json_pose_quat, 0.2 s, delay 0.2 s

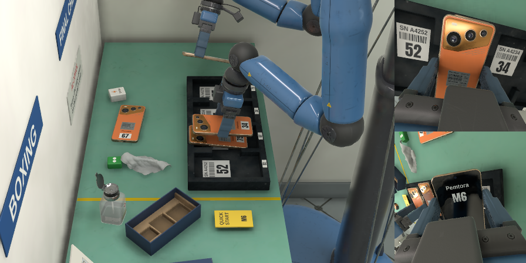R 442 -166 949, 12 55 -83, 20 -83 -52, 78. L 322 75 891, 20 1 -98, 27 -96 4, 78. Base. Camera 106 1387 1965, 16 -75 -64, -97 -23 2
{"right": {"position": [0.442, -0.166, 0.949], "rotation": [0.282, -0.952, -0.082, -0.085], "gripper": 0.078}, "left": {"position": [0.322, 0.075, 0.891], "rotation": [0.007, 0.985, 0.138, 0.101], "gripper": 0.078}, "base": [0.000, 0.000, 0.000]}

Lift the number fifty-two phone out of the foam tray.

{"right": {"position": [0.435, -0.175, 0.964], "rotation": [0.349, -0.932, -0.075, -0.071], "gripper": 0.068}, "left": {"position": [0.337, -0.014, 0.890], "rotation": [-0.002, 0.989, 0.127, 0.073], "gripper": 0.068}}
